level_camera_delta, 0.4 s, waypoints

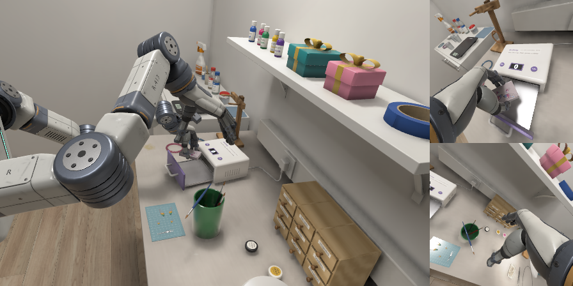R 5 330 606, 0 100 0, 96 0 28, 96, tips 15 -12 123, 21 106 124, 4 106 125, -13 107 122, -28 104 102. L -35 582 947, 22 97 -7, -32 0 -95, 42, tips 15 -19 125, 24 -76 125, 6 -76 125, -10 -43 56, -22 -42 51. Camera 689, 5 49 87, 100 -10 0

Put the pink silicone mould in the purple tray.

R500500500 L503500506501499499486t501486498i498508499m500506499r500500500l500500500
